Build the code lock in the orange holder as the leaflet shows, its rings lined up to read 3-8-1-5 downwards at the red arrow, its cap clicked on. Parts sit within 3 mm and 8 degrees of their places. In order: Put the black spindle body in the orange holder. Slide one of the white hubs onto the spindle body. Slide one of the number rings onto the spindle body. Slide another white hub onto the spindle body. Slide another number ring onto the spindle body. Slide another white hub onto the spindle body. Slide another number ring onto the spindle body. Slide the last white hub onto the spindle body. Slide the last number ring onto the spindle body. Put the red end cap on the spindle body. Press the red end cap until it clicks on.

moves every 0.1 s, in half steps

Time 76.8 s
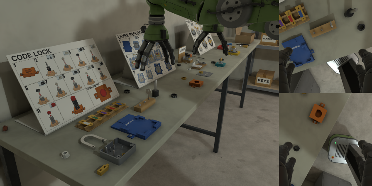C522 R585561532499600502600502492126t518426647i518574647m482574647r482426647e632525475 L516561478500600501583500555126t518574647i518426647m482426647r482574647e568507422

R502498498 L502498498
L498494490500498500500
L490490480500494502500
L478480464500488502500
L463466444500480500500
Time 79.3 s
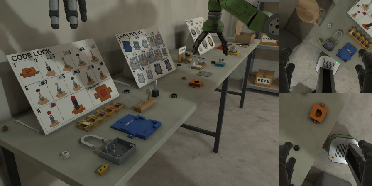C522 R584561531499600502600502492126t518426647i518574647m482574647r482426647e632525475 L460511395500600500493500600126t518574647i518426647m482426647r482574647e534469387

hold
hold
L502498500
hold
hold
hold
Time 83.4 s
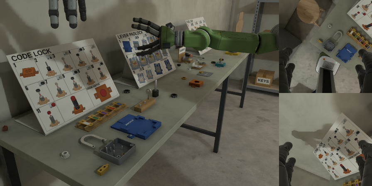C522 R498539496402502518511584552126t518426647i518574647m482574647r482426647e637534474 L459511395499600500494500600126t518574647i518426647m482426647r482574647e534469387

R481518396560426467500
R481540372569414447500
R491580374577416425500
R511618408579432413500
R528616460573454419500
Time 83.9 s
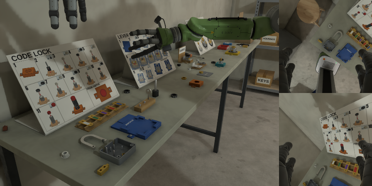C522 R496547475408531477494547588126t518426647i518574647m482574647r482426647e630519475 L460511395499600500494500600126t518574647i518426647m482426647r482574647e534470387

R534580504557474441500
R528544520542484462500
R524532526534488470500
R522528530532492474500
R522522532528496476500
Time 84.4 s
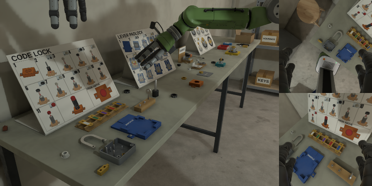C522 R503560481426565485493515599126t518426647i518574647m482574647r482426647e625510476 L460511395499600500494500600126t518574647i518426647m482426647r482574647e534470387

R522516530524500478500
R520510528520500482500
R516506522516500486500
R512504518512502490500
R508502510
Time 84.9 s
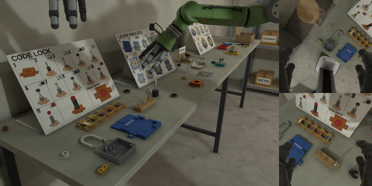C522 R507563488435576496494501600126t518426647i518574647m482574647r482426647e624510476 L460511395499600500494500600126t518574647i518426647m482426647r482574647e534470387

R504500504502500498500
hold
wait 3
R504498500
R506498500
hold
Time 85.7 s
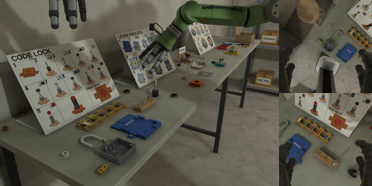C522 R507563488436577496494500600126t518426647i518574647m482574647r482426647e624510476 L460511395499600500494500600126t518574647i518426647m482426647r482574647e534470387

hold
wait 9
R500504508502500500500t500501500i500499500m500499500r500501500
R498514516t500507500i500493500m500493500r500507500
R496528532500502500500t500512500i500488500m500488500r500512500
R495536548t500511500i500489500m500489500r500511500
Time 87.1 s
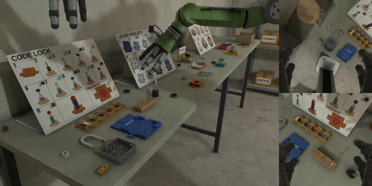C522 R507566491436577497495500600117t518433647i518566647m482566647r482434647e622511476 L460511395499600500494500600126t518574647i518426647m482426647r482574647e534470387

R497538556500502500500t500509500i500489500m500489500r500511500
R503536556t500506500i500489500m500489500r500511500
R517540560502504500500t500505500i500489500m500489500r500511500
R529544566502504500500t500505500i500489500m500489500r500511500
R537542562500504502500t500507499i500489496m500489496r500511496
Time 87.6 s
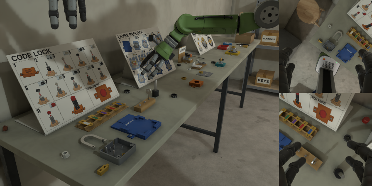C522 R509578507436577498497500600089t518445647i518549647m482549647r482451647e619515480 L459511395499600500494500600126t518574647i518426647m482426647r482574647e534470387

R535536554t500508499i500489492m500489492r500511492
R528528538500502500500t500509499i500488486m500488486r500512486
R516516524t500509496i500490487m500490487r500510487
R510508512502502498500t500509492i500496493m500496493r500504493
Rt500509489i500498497m500498497r500502497
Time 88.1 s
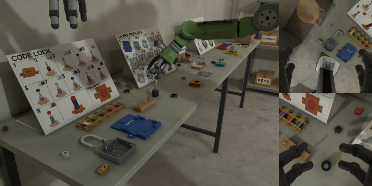C522 R514584517436577499498500600056t518460642i518532632m482532632r482468632e620518481 L460511395499600500494500600126t518574647i518426647m482426647r482574647e534470387

Rt500509491
R502498498t500509499i500492497m500492497r500508497
Rt500497503i500499500m500499500r500501500
Rt500499498i500501500m500501500r500499500
R502500500500502502500t500503496i500497499m500497499r500503499
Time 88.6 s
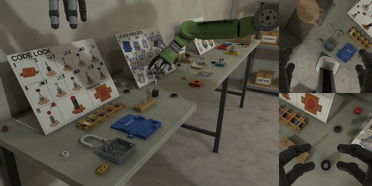C522 R514584517436577500498499600047t518466636i518529630m482529630r482471630e620517481 L460511395499600500494500600126t518574647i518426647m482426647r482574647e534470387

R502502500500506502500t500503494i500502500m500502500r500498500
R502508500500516500500
R502512502500526498500
R504514504500532500500
R504516504500534500500
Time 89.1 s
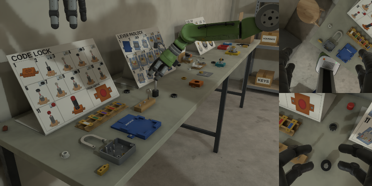C522 R514586517437577508513500599046t518469631i518531630m482531630r482469630e621518479 L460511395499600500494500600126t518574647i518426647m482426647r482574647e534470387

R504520504500536500500
R502518504500538500500
R504518502500538500500
R504518502502538500500
R504518504502540500500
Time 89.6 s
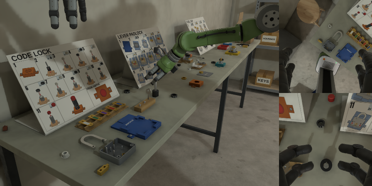C522 R515592519444577531548500588046t518469631i518531630m482531630r482469630e620518478 L460511395499600500494500600126t518574647i518426647m482426647r482574647e534470387

R506520504500540500500
R506520504500536500500
R504520502500530500500
R504518502500522500500
R504518500
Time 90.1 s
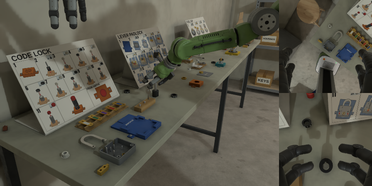C522 R516598521456577546571499570046t518469631i518531630m482531630r482469630e615521478 L459511395499600500494500600126t518574647i518426647m482426647r482574647e534470387

R504514500
hold
hold
R502500498t500499500
R502510498t500503500i500495500m500495500r500505500
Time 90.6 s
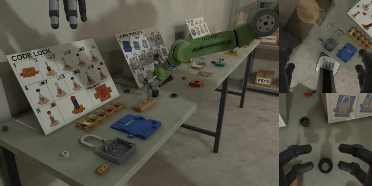C522 R516600520456577546572499569046t518469630i518531630m482531630r482469630e614522478 L460511395499600500494500600126t518574647i518426647m482426647r482574647e534470387

R502518500
R502520500t500504500i500495500m500495500r500505500
R502518500t500505500i500495500m500495500r500505500 L504498500
R502512500i500495500m500495500r500505500
R502506500t500503500i500495500m500495500r500505500
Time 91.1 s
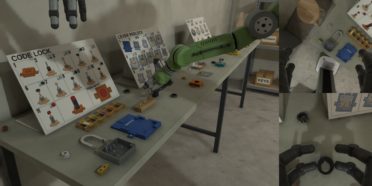C522 R516605520457577546572499569033t518475631i518524630m482524630r482476630e613523478 L460511395499600500494500600126t518574647i518426647m482426647r482574647e534470387

Rt500503500i500495500m500495500r500505500
Rt500503500i500495500m500501500r500499500
Rt500503500i500495500m500501500r500499500
Rt500504500i500495500
Rt500504500i500495500
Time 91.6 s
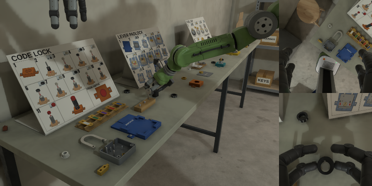C522 R516605520456577546572499569021t518480631i518516630m482523631r482477631e612524478 L460511395499600500494500600126t518574647i518426647m482426647r482574647e534470387

Rt500504500i500495500
Rt500503500i500495500
Rt500503500i500495500
Rt500503500i500495500
Ri500495500
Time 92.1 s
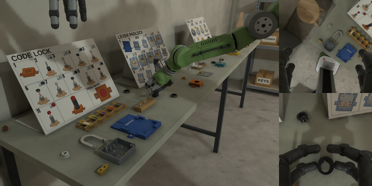C522 R516605520456577546572499569008t518485631i518509630m482523631r482477631e612524478 L460511395499600500494500600126t518574647i518426647m482426647r482574647e534470387

Rt500503500i500495500
hold
Rt500503500
Rt500503500
Rt500503500
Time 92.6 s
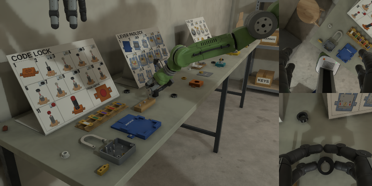C522 R516605520456577546572499569000t518489631i518504630m482523631r482477631e612524478 L460511395499600500494500600126t518574647i518426647m482426647r482574647e534470387

Rt500503500
Rt500503500
Rt500503500
Rt500503499
Rt500504499
hold
Rt500499498i500498498m500498499r500502499
Rt500500498i500495498m500496499r500504499
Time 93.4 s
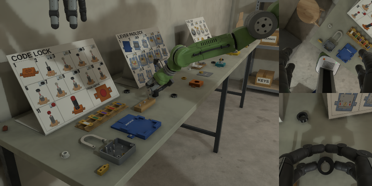C522 R516605520456577546572499569000t518492631i518506631m482523630r482477630e612524478 L460511395499600500494500600126t518574647i518426647m482426647r482574647e534470387

R502492500
R502486500m500497499r500503499
R502470498500494500500i500497498
R502452496500488500500
R504430488500478500500
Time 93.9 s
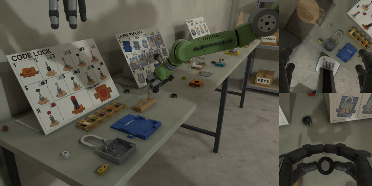C522 R516599520455577544569499572000t518491631i518504630m482522630r482478630e615522478 L459511395499600500494500600126t518574647i518426647m482426647r482574647e534470387

R506414480500470500500
R508408472500464500500
R508406466500464500500t500501499i500498499e544482492
R510408462500464500500
R510410458498462500500
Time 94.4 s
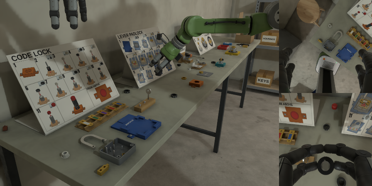C522 R518573510442577526540499591000t518491631i518504630m482522630r482478630e628515475 L460511395499600500494500600126t518574647i518426647m482426647r482574647e534470387

R512412456498462500500
R513412452500464500500
R515414448500464500500
R515414446498462500500
R515416446498462498500
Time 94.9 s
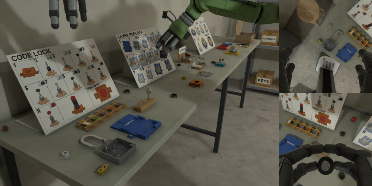C522 R521550496436577506508499600000t518491631i518504630m482522630r482478630e635511473 L460511395499600500494500600126t518574647i518426647m482426647r482574647e534470387

R515416446498462498500
R517418444498462500500
R519418442500462500500
R519420442500462498500
R519420442498462498500
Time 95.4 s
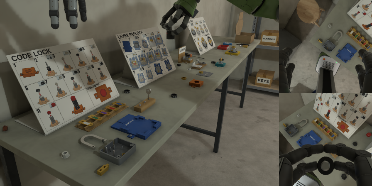C522 R526528481438577484474499597000t518491631i518504630m482522630r482478630e634511474 L460511395499600500494500600126t518574647i518426647m482426647r482574647e534470387

R517426446498466498500
R515434452498470498500
R514450464498476498500
R510468476500484498500
R506484488500492500500
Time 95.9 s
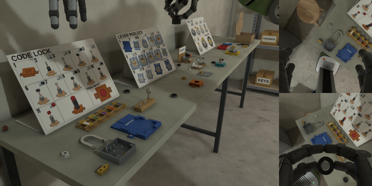C522 R529515470443577472454499589000t518491631i518504630m482522630r482478630e627511475 L460511395499600500494500600126t518574647i518426647m482426647r482574647e534470387

hold
Re468532508
hold
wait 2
B500496500
B501490500
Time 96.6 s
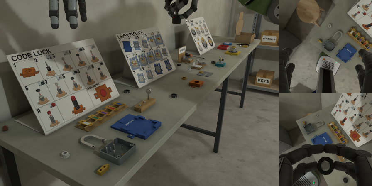C522 R529515470443577471454499589000t518491631i518504630m482522630r482478630e626511476 L460511395499600500494500600126t518574647i518426647m482426647r482574647e534470387

B502483500
B502477500
B502470500
B503464500
Rt500501499 B504459500
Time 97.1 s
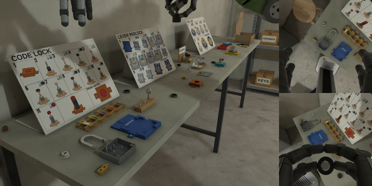C522 R531515484443577471454499589000t518491631i518504630m482522630r482478630e629511489 L462511408499600500494500600126t518574647i518426647m482426647r482574647e536470401

B504455500
B504450500
B504446500
B505442501
B505439501
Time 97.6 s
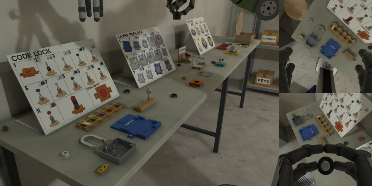C522 R535515511443577471454499589000t518491630i518504630m482522630r482478630e633511516 L466511435499600500493500600126t518574647i518426647m482426647r482574647e541470428

B505436500
B505434500
B506433500
B506433500
B506433500
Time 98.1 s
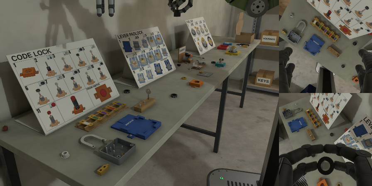C522 R541515543443577471454499589000t518491630i518504630m482522630r482478630e639511551 L472511467499600500493500600126t518574647i518426647m482426647r482574647e546470462

B505433500
B505435500
B505437501
Rt500502499 B505439501
B505442500
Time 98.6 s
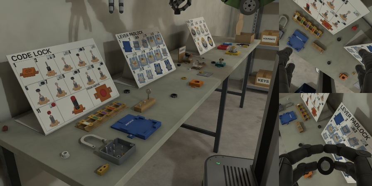C522 R547515580443577471453499588000t518491630i518504630m482522630r482478630e644511586 L478511504499600499493500600126t518574647i518426647m482426647r482574647e552470496

B505445500
B504450500
B504455500
B504460500
B503465500
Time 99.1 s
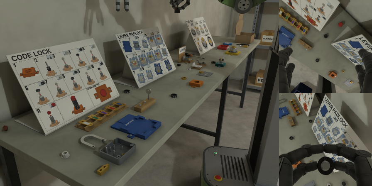C522 R551515605443577471453500588000t518491630i518504630m482522630r482478630e648511611 L482511529499600499493501600126t518574647i518426647m482426647r482574647e556470522

B502471500
B502477500
B501484500
B500490500
hold
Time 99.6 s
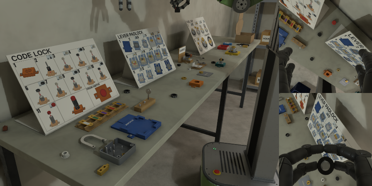C522 R553515618444577471453500588000t518491630i518504630m482522630r482478630e650511622 L484511542499600499493501600126t518574647i518426647m482426647r482574647e558470533

hold
hold
hold
hold
hold
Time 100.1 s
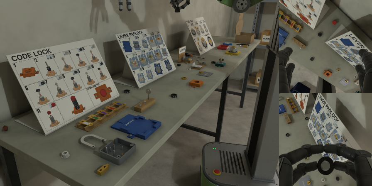C522 R553515617444577471453499588000t518491630i518504630m482522630r482478630e650511622 L484511541499600500493500600126t518574647i518426647m482426647r482574647e558470533

hold
hold
hold
hold
hold
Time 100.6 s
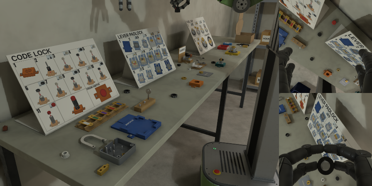C522 R553515617444577471453499588000t518491630i518504630m482522630r482478630e650511623 L484511541499600500493500600126t518574647i518426647m482426647r482574647e558470533

R504506494500496500500
R508514488498490500500e496512500 Le498498500
R512526476498480500500t500501499
R516538466500472500500
R520546456500466500500
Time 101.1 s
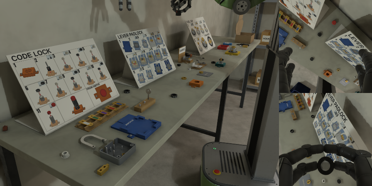C522 R555521612448577463442500581000t518491630i518504630m482522630r482478630e651514622 L484511541499600500493500600126t518574647i518426647m482426647r482574647e558470533

R521552452500464500500
R521552450500462500500
R521552450500462500500
R521552450500462500500
R521552450498462500500t500502499
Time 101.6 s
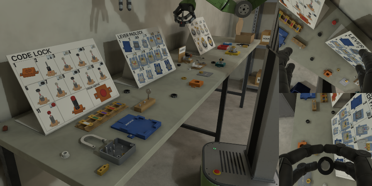C522 R560535598463577448418499557000t518491630i518504630m482522630r482478630e653518622 L484511541499600500493500600126t518574647i518426647m482426647r482574647e558470533

R521550450498462500500
R523548450500462500500
R523548450500462500500
R523548448500462500500
R523546448500462500500
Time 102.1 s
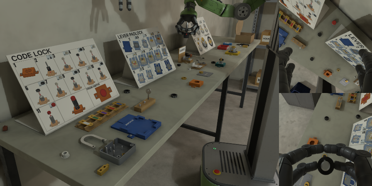C522 R566549584484577439403499525000t518491630i518504630m482522630r482478630e651521621 L484511541499600500493500600126t518574647i518426647m482426647r482574647e558470533

R523546448500462500500
R525544448500462500500
R525544446498462500500
R523544448498464500500
R523544450500464500500
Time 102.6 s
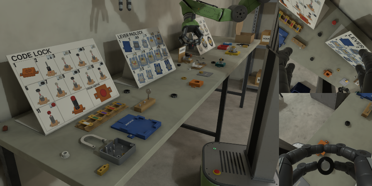C522 R573561569507577437401500489000t518491630i518504630m482522630r482478630e645524620 L484511541499600500493500600126t518574647i518426647m482426647r482574647e558470533

R523544450500462500500
R523548452500462500500
R522552458500462500500
R520556462500464500500
R518558466500464502500
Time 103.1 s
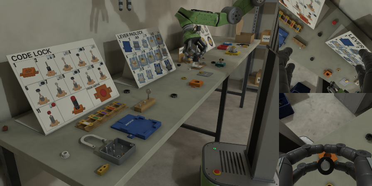C522 R579575557529577443410501455000t518491630i518504630m482522630r482478630e635526615 L484511541499600500493500600126t518574647i518426647m482426647r482574647e558470533

R518560470500464502500
R514564478500462500500
R512566486500464500500
R508560494500472502500
R506550500500480502500
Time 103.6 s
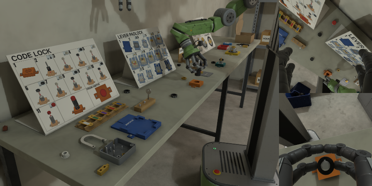C522 R582593552546577455430501429000t518491630i518504630m482522630r482478630e624528608 L484511541499600500493500600126t518574647i518426647m482426647r482574647e558470533

R504532502500488502500
R504518502
hold
R502502502
hold
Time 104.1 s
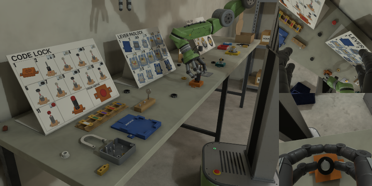C522 R583598552548577458434500425000t518491630i518504630m482522630r482478630e622529607 L484511541499600500493500600126t518574647i518426647m482426647r482574647e559470533

hold
hold
hold
R502496502
hold
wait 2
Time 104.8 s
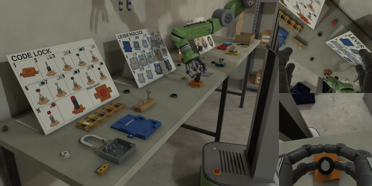C522 R582598552548577458434500425000t518491630i518504630m482522630r482478630e622529607 L484511541499600500493500600126t518574647i518426647m482426647r482574647e558470533

Rt500501499
hold
R500502502498500500500
R498504502498502498500
R498508502498502498500
R502510502
R504512502
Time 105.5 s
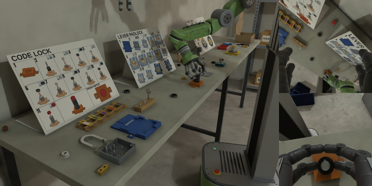C522 R582600552548576456433500426000t518491630i518504630m482522630r482478630e620529607 L484511541499600500493500600126t518574647i518426647m482426647r482574647e558470533

R502510500t500502500
R502506500
Rt500502499
R502500502
hold
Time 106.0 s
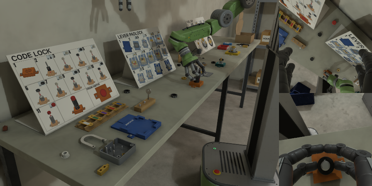C522 R582602552548576456433500426000t518491630i518504630m482522630r482478630e620529607 L484511541499600500493500600126t518574647i518426647m482426647r482574647e558470533

hold
R502502502
R502506502
R502508502t500501499
R502506502
